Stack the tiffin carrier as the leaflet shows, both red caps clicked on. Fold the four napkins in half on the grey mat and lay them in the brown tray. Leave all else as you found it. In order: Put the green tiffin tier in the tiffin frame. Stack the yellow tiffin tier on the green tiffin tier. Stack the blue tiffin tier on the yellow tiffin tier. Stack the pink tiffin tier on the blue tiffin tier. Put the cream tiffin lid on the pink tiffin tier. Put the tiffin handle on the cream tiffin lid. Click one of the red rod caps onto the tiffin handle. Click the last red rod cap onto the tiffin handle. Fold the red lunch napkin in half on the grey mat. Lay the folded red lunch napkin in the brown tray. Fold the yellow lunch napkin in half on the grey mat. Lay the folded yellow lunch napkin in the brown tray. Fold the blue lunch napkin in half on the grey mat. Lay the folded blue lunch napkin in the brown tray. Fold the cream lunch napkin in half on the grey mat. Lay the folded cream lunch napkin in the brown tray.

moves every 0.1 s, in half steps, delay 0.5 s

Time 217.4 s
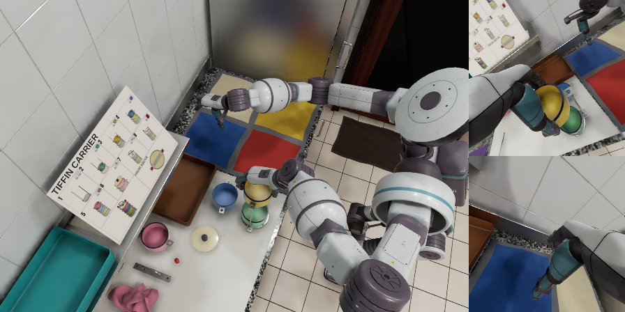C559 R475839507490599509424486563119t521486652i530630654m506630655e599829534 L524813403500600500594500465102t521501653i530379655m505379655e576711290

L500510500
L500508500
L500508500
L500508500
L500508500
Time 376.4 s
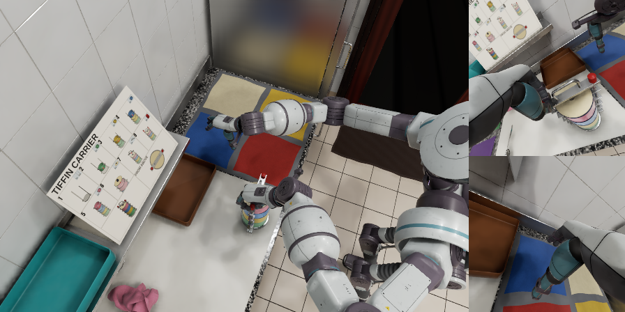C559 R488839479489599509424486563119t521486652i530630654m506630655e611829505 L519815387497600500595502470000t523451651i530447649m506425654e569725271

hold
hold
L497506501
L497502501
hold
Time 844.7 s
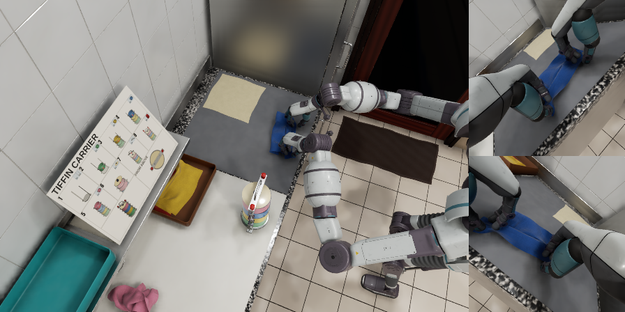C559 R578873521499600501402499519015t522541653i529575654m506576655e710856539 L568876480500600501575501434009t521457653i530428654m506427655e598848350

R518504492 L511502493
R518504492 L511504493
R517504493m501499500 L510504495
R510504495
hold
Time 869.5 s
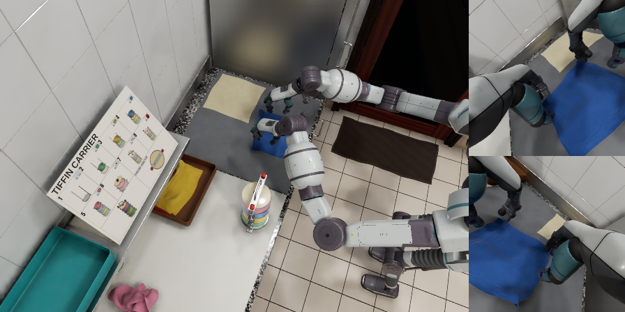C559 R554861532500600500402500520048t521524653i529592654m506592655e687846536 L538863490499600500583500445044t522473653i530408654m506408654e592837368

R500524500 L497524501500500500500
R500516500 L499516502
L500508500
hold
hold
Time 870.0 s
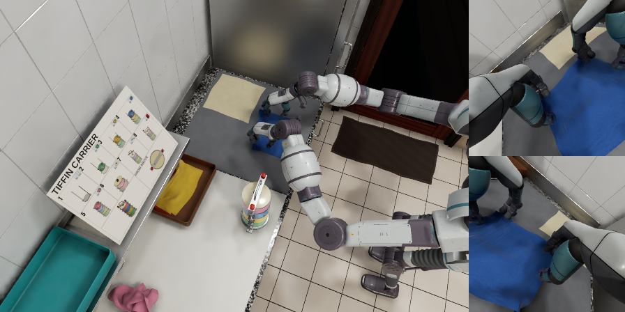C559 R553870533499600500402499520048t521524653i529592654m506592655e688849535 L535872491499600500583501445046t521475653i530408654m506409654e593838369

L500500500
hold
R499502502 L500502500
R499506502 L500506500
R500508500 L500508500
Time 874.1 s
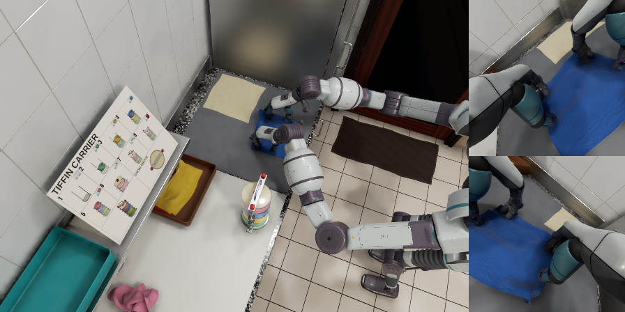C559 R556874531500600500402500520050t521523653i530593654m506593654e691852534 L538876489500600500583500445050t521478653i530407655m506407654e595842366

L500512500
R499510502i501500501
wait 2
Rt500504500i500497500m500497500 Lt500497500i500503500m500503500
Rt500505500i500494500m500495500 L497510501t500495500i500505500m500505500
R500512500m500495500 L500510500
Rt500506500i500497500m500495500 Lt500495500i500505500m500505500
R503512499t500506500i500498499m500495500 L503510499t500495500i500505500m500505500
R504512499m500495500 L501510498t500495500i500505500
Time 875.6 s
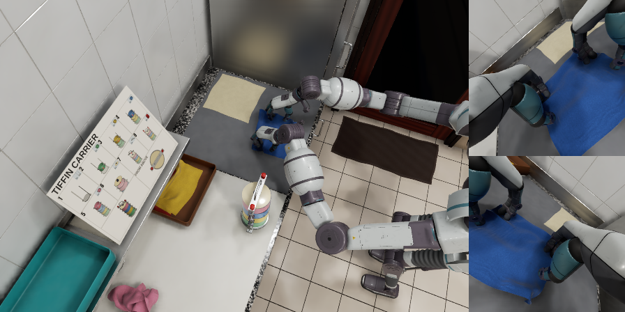C559 R557873531499600500402499520041t521527654i530591655m506585655e692852534 L539876489500600500583500445041t521474654i530411655m506413654e595842366

R502510501t500506499m500494499 Lm500505500
R502510501m500494500 L501510498t500496500i500499500m500505500
R502510501t500505500 L501510498t500494500m500505500
R502510501t500505500m500495500 L501510498i500499500m500505500
R503512499t500505500m500494500 L501510498t500495500m500505500
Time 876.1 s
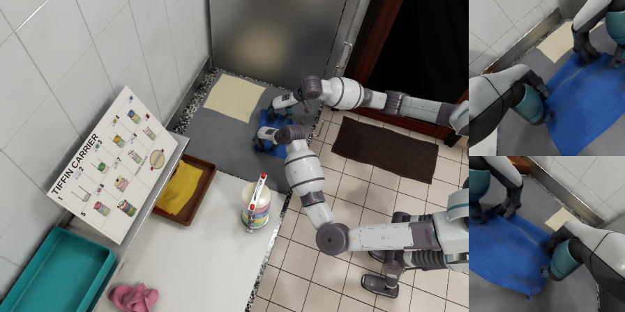C559 R558873530500600499402500520032t521532654i530590654m506578655e693852534 L540876488500600500583500445031t521468653i530413654m506420654e595842365

R503512499t500506499m500494499 L501510498t500499499m500505499
R502512501t500506500m500494500 L501510498m500505499
Rm500494499 Li500499500m500505500
Rt500506500m500495500 Lm500505500
R500512500t500508499m500495499 Lt501497499i500502500m500501499
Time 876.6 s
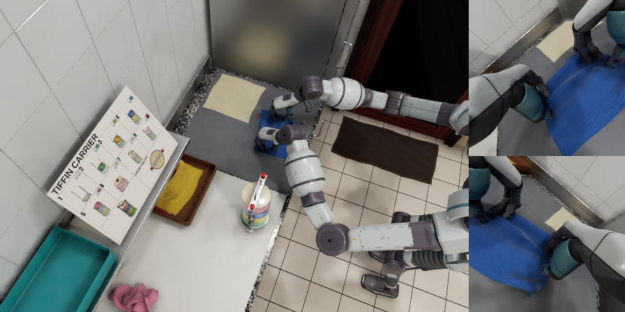C559 R559873530500600500402500520024t522536654i530590654m506571655e694853535 L541876487501600500583499445023t521463654i530412654m506428655e595843365

Rt500509499m500496500 Lt501488497i500508499m500503498
Rt500509499 L501510498t502480494i499513497m501505496
R497510501t500509499 L498510499t502479493i499513497m501506497
Rt500510498 Li500511497m500505498
Rt500510498 L497508501t501492498i500506499
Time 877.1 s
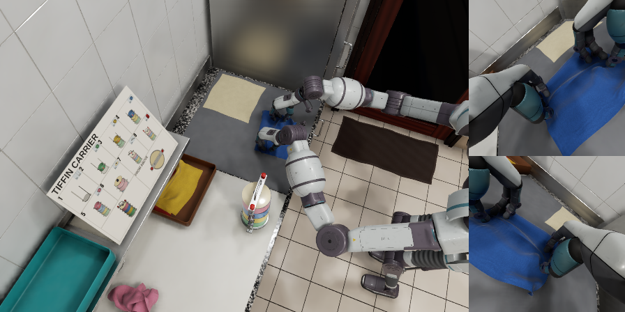C559 R560873530500600499402500520018t522539654i530590654m506564655e694853535 L541876487500600500583500445020t521462653i530411654m506432655e596843364

Ri500498500m500497499 Lm500505499
Rt501517494i500492499m501494497 Lt500493498i500504499
Rt502525491i500487498m501492496 Lt500493498i500505499m501507499
Rt502525490i500486497m501491495 Lt500492497i500506499m501507498
hold
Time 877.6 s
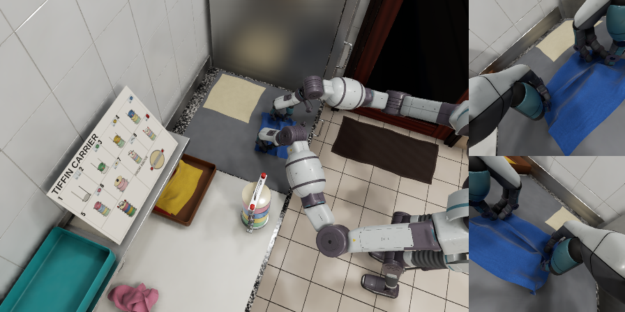C559 R560873530500600500402500520013t522543655i530590654m506562655e694853535 L541877487500600500583500445000t524444648i530425651m506436652e596843364

Lt500490496i500506498m500507497
Li500507498m500508497
hold
hold
R499504502 L501506498t500489496
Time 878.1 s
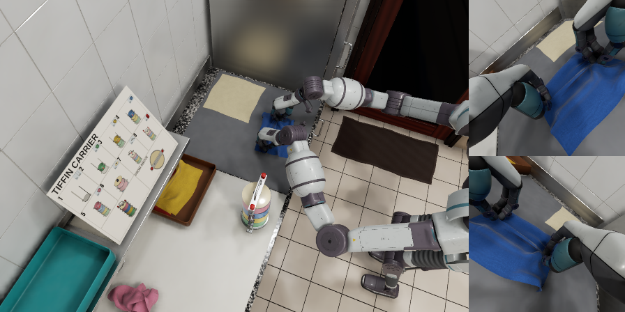C559 R559874530499600500402499519000t525558650i530578653m505561655e694853535 L541876487500600500583500445000t524444649i530426652m506437653e596843364

R499500502 L501502498
R499496502 L501496498
R500490500t498510496 L500492500m501508497
R500488500 L500488500t500489496i499508498
R500488500 L500486500i499508497
R500488500i499494498 L500486500t500488495m500508496
R500488500 L500488500t500487495i500509497
R500488500 L500488500
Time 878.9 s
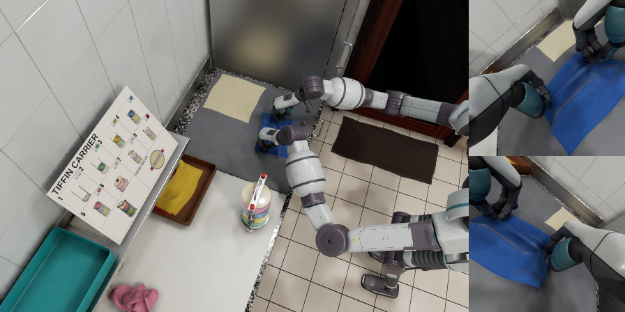C559 R559873530499600500402500520000t526563648i530578652m506557653e694853535 L541876487500600500583499445000t524444649i530426653m506438654e596843364

R500488500 L500488500
Lm501508497
R500496500
hold
L500500500t499486494i500509497m501507496
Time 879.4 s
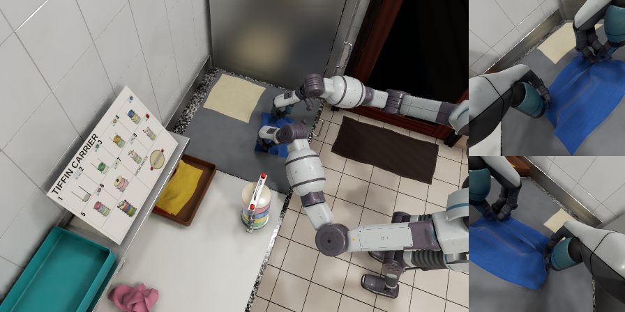C559 R559870530499600500402499520000t526564648i530579653m506556652e694852536 L541873487500600500583500445000t524444650i529426653m506439654e595842364

hold
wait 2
Rt498507497m501498499 Li499509497
Rt497495501i500498500m500507501
Rt496477504i500503501m500518502
Rt496469505i500505502m500525503
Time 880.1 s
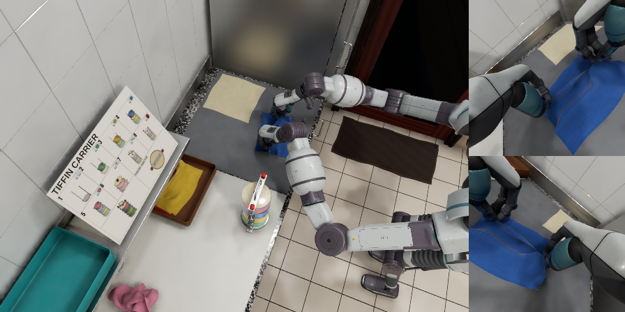C559 R559868530500600500402500520000t526564648i529579653m506556652e693851536 L541871487501600500583499445000t525444650i530427653m505441654e595841365

Rt495468504i500505501m500522501
Rt498480502m500516500 Lt500486494
Rt499492501m500507500
Rt500498500
Rt500501500
Rm500499500
hold
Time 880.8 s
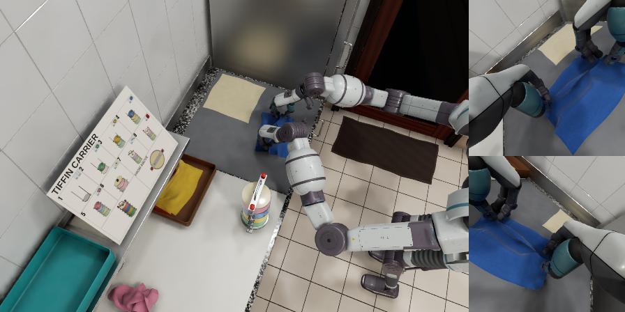C559 R559868530500600500402500520023t522538653i529584654m506579655e693851536 L541871487501600500583499445000t524444650i529427653m505441654e595841365

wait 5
R500502500
R498506499
R498508499
R499510497502502501500
R499510497
R497510497
R496510499
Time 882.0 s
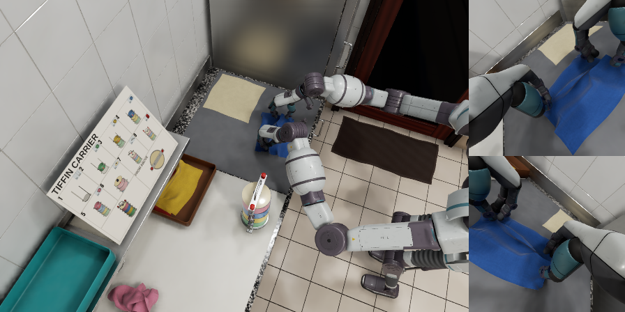C559 R559868530500600500402500520034t521530653i529585654m506585654e693851536 L541871487501600500583499445000t524444650i529427653m505441654e595841365

R498512499
R498510499
R500504500501500503500
hold
R500500500
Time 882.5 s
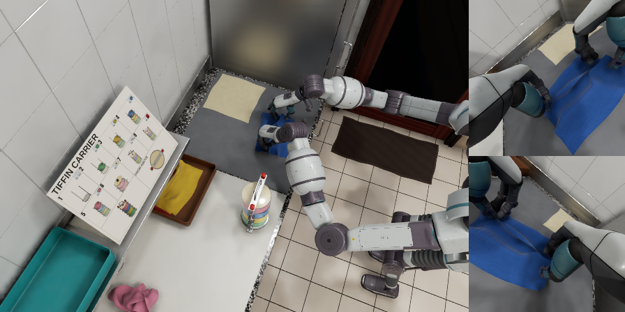C559 R559870530499600500402499521034t521530653i529585654m506585654e693852535 L541871487501600500583499445000t524444650i529427653m505441654e595841365

hold
hold
R500504500
R500506500
R500508500
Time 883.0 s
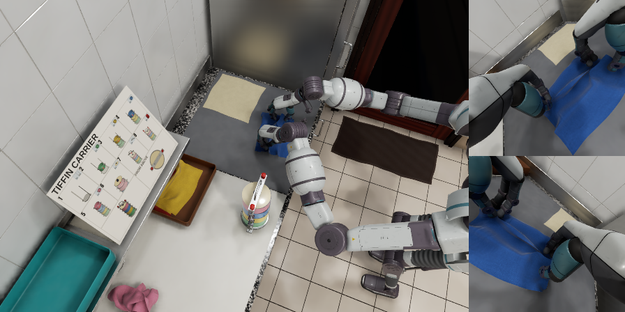C559 R559872530498600501402498521034t521530653i529585654m506585654e694853535 L541871487501600500583499445000t524444650i529427653m505441654e595841365

R500508500
R500508500
R500508500
hold
hold
R500508500t501500500
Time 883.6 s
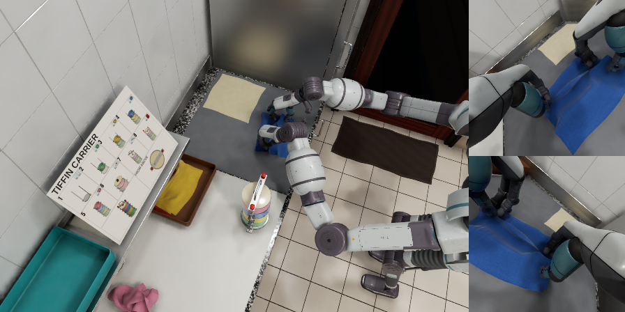C559 R558873530498600501402498521034t521530653i529585654m506585654e694853534 L541871487501600500583499445000t524444650i529427653m505441654e595841365

hold
hold
R500508500
hold
R500508500500500500500
hold
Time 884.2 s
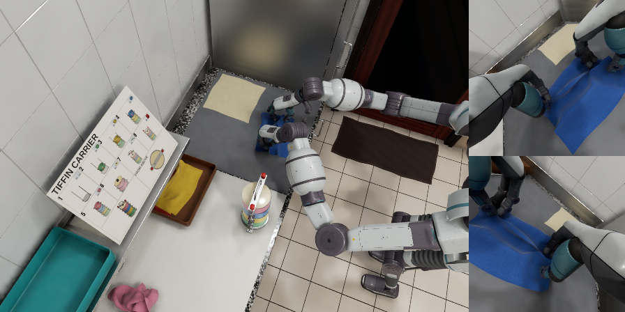C559 R559874530499600501402499520033t521531653i529585654m506585654e694853534 L541871487501600500583499445000t524444650i529427653m505441654e595841365

hold
Rt501501500i500499500m500498500
R500508500500500500500t501504500i500496500m500495500
hold
Rt500504500m500495500
R502508501t500505500i500496500m500495500
R502508501500500500500m500495500
R502508501t500505500i500496501m500495500
R500506500t500506500i500496501m500494500
R502506501t500506500i500495500m500494500
R502508501t500507499i500493499m500494499
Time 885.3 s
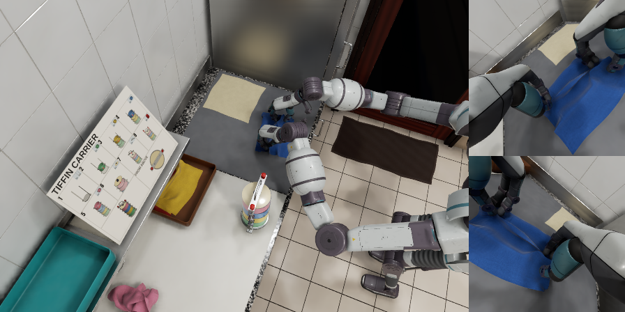C559 R559874530499600501402499520028t521532653i529581654m506580655e694853534 L541871487500600500583499445000t524444650i529427653m505441654e595841365

R503508499t500507499i500492499m500494499
R503508499t500507500m500494500
Rt500506500i500495500
Rt501507499i500495500m500495500
R499508502t501509499i500495500m500494499
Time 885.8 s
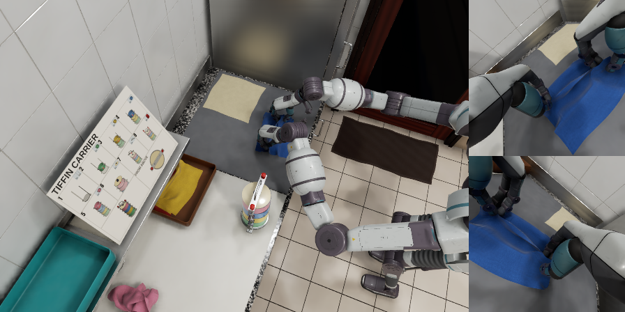C559 R559873530499600501402499520017t521537654i529575655m506573655e694853534 L541871487501600500583499445000t524444650i529427653m505441654e595841365

Rt501510499i500495500m500499499
Rt500506499m500498499
Rt501516496i500491497m500494498
Rt502524492i500485494m500490497
R497506501t503529489i499483492m501489495 L497502501
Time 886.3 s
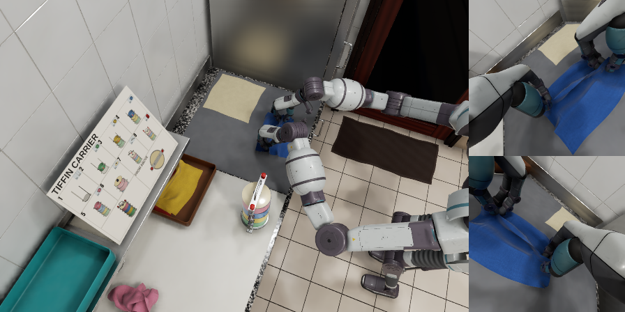C559 R560873529499600501402499520005t521541654i529566655m506567655e694853535 L541871487501600500583499445000t524444650i529427653m505441654e595841365

Ri499483493
Rm501492496
R501506503
hold
hold
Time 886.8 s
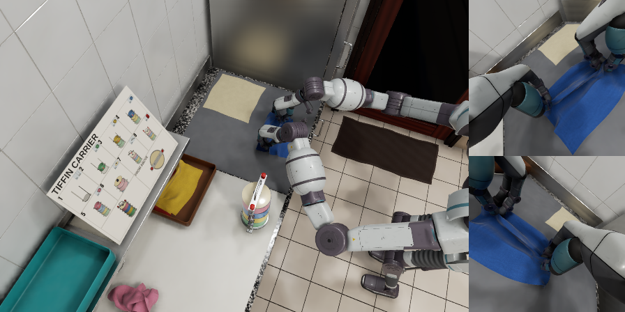C559 R560873529499600501402499520000t522544654i531563655m505563655e695853535 L541871487500600500583499445000t524444650i529427653m505441654e595841365

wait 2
R500500500 L500496500
R500496500 L500490500
R499486502 L500482500
R499478502 L500478500
R500468500 L500472500501502503500
R501468498 L498470499
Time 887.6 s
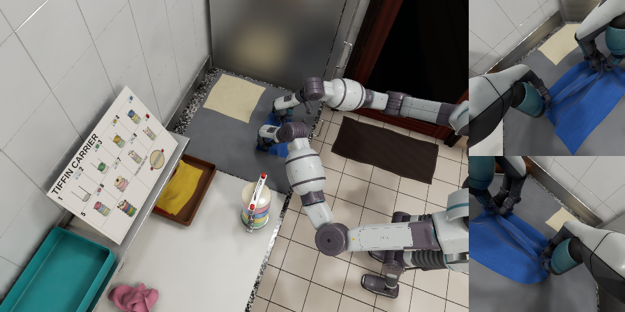C559 R560873529499600501402499520000t523546654i533563655m506560653e694853535 L541871487501600500583499445000t524444650i529427653m505441654e595841365

R498464499 L498468499
R497464501 L499466502
R497464501499498502500 L499466502500502500500
R497466501 L499468502499502502500e489482500
R497466501 L499468502499502502500e489482500
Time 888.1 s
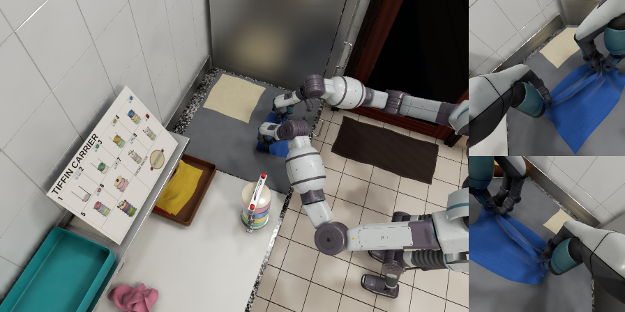C559 R560868529499600501402499520000t523547653i534563655m506559653e693852535 L541866487500600500583501444000t524444650i529427653m505441654e594840365

R497464501500502500500 L497468501501502503500e491484501
R497464501 L497468501e493486502
R496466501 L497468501
R495466502501500503500 L497466503500502500500
R495466502 L497466503501502503500
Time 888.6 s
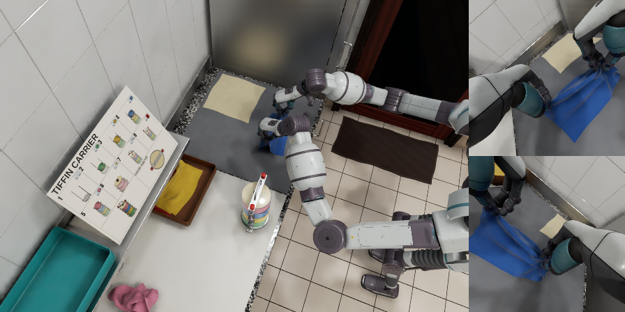C559 R559860529498600500402498520000t523547653i534563655m506559653e691849537 L541857488499600500582501443000t524444650i529427653m505441654e592836366

R497466503 L497468501
R497466501 L497468501
R497464503501502503500 L497468501500502500500
R497466503 L497468501
R497470501 L497470501499502502500
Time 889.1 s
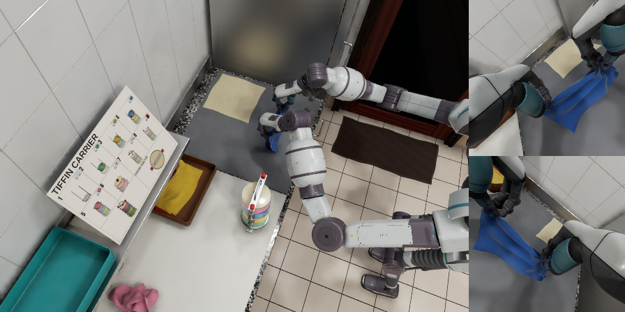C559 R558851530497600501402497520000t523547653i534563655m506559653e688846538 L540849488498600501582503442000t524444650i529427653m505441654e590832366

R496472501 L497474501501502503500
R497478501 L497482501
R497484501 L497488501
hold
L500498500
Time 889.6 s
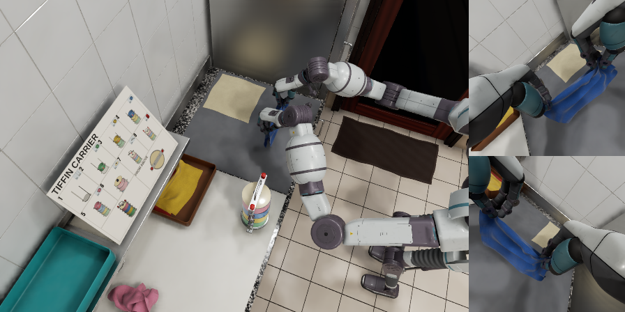C559 R557842531496600502402496521000t523547653i534563655m506559653e685843538 L539841488496600502581504441000t524444650i529427653m505441654e588829368

hold
hold
hold
hold
hold
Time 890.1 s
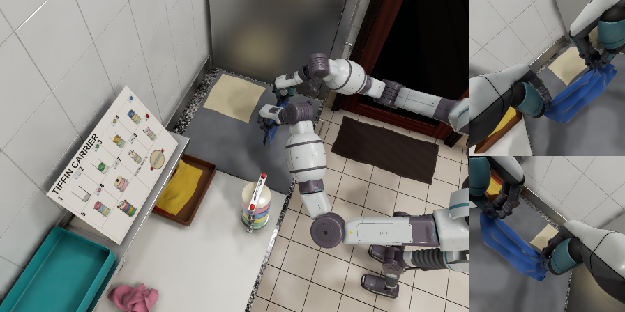C559 R557838531496600502402496521000t523547653i534563655m506559653e683840539 L539837489496600502580505441000t524444650i529427653m505441654e587827368

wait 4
R505500498 L505500498
R510500495 L510500495
R517500493 L517502493
R522498491 L522502491e499502485
R527500489 L528504487
R531498485 L531502485
R533500486500500500500 L533506486
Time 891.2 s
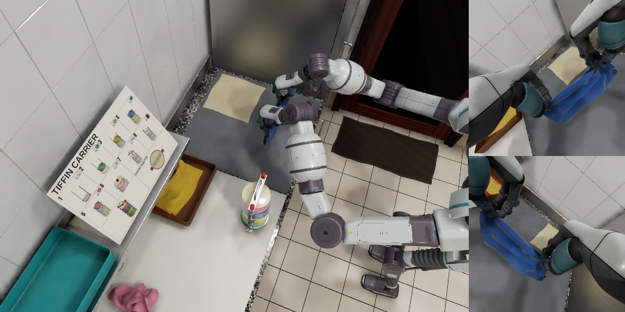C559 R557838531496600502402496521000t523547653i534563655m506559653e683840539 L539837489496600502580505441000t524444650i529427653m505441654e587827368

R533500486 L531504485
R531500485 L533504486
R531500485500500500500 L533502486
R531500485 L533504484
R533500486 L533504484
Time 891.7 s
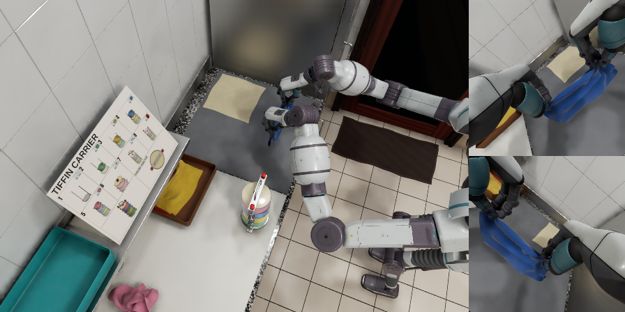C559 R563838528496600502402495521000t523547653i534563655m506559653e688842540 L545838486495600502580505441000t524444650i529427653m505441654e588829365

R533502486 L531504485
R533504486e526502509 L531506485
R531502485 L531508485
R533504486 L533508486
R531508484500500500500 L533508486
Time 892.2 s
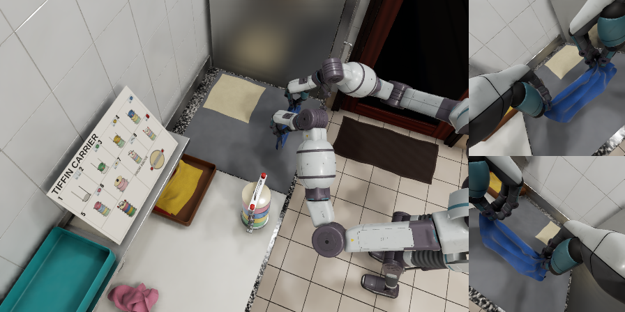C559 R571838524495600502402494521000t523547653i534563655m506559653e694845541 L553838482495600502580505441000t524444650i529427653m505441654e589832361

R531508485 L533510486
R530508487 L530512487e503506486
R530512487 L530516487
R527516489 L526518488
R522522491 L520522490498500499500
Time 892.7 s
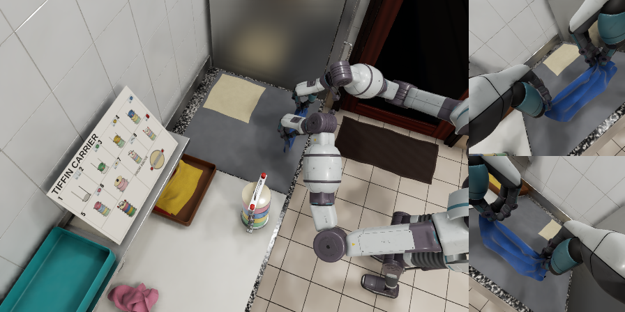C559 R579839521495600502402495521000t523547653i534563655m506559653e700846543 L561840479495600503580505441000t524444650i529427653m505441654e590835357

R505522498499500497500 L503522499
R487524506 L487524506
R475524510 L477526511499500497500
R473524511 L473524511
R473520511 L473520511
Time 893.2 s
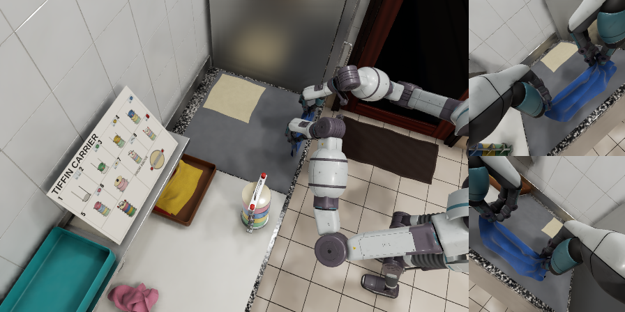C559 R587841518495600502403494521000t523547653i534563655m506559653e707848544 L569843476495600502580505441000t524444650i529427653m505441654e592838354

R474518512500500500500 L473520511
R474518512 L474520514500500500500
R472520513499500497500 L472520513
R470518513 L472516513
R471516511 L471518511501500498500
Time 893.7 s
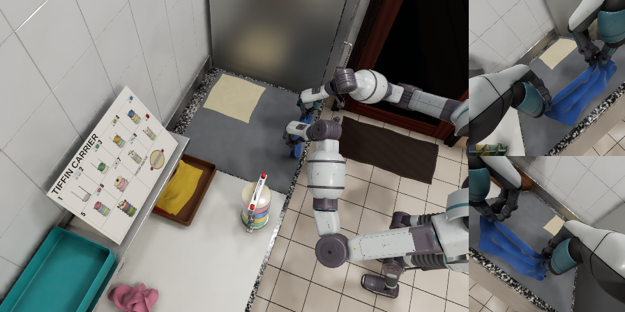C559 R584847519496600502402496521000t523547653i534563655m506559653e707850543 L566849477496600501581504441000t524444650i529427653m505441654e593840354

R473518511 L472518513501498498500
R474518512 L472516513e497496509
R474518514 L472516513e497494509
R472516513500500500500 L471518511e497496508
R470516513 L473518511500500500500
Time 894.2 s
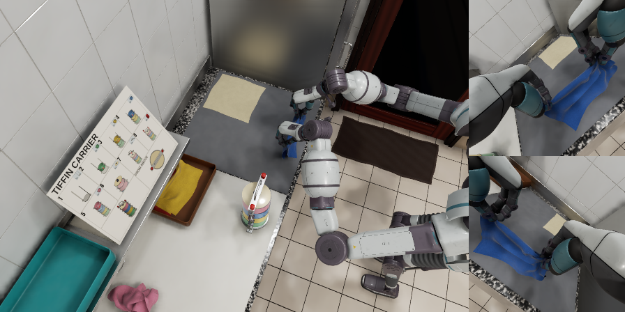C559 R577852522498600501402497521000t523547653i534563655m506559653e703850541 L559854480497600501580503441000t524444650i529427653m505441654e593840356

R471518511 L471518511500498500500
R473518511500500500500 L472516513
R474518512 L472516513500498500500
R474518512 L472518513
R473518511500500500500 L472518513
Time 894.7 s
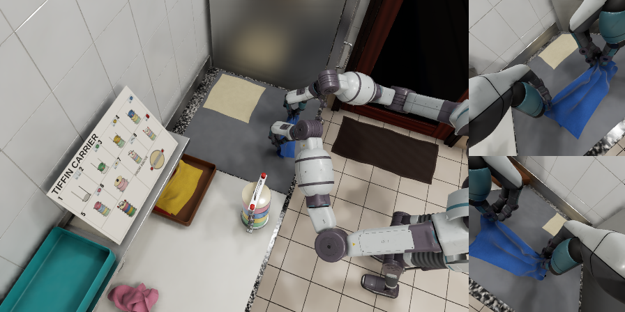C559 R570856525498600501402498521000t523547653i534563655m506559653e699851539 L552859483498600501581502441000t524444650i529427653m505441654e593840359

R472518513 L473520511501500498500
R472518513501500498500 L473520511501498498500
R473518511 L473520511
R473518511 L474520514500498500500
R473518511 L473520511
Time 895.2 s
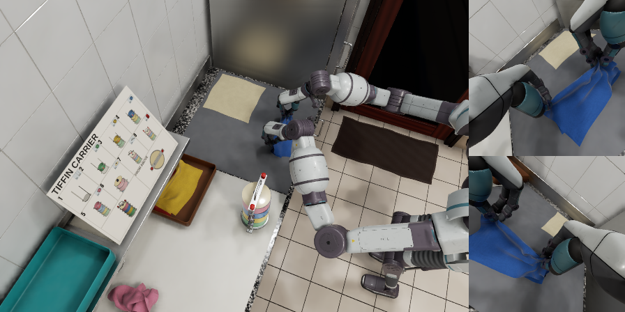C559 R563861528499600501402498521000t523547653i534563655m506559653e694851537 L545863486499600500582501442000t524444650i529427653m505441654e593839363

R474520512 L474520512500498500500
R475518510 L477520511500498500500
R480516508 L481518510
R485512507 L485514505499498502500
R490510505 L489510502e497496501
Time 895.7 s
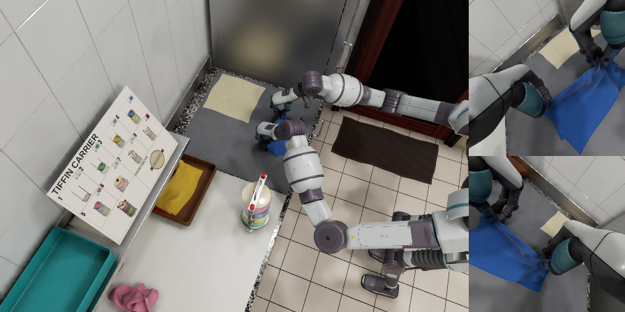C559 R556865531500600501402500521000t523547653i534563655m506559653e689850535 L538868489500600500582500443000t524444650i529427653m505441654e593839367

hold
hold
L500500500
hold
hold
